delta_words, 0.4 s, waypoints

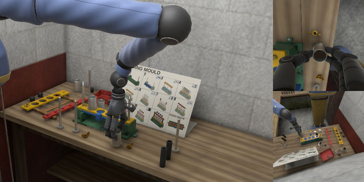R -44 792 1375, 0 100 0, -48 0 -88, 31, tips 0 -26 175, 15 28 178, -15 27 177. Base. Camera 860, 2 39 92, 100 -6 0

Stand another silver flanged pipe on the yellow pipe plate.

R left 37 up 90 away 80 close 14t500524491i500479493m500482494
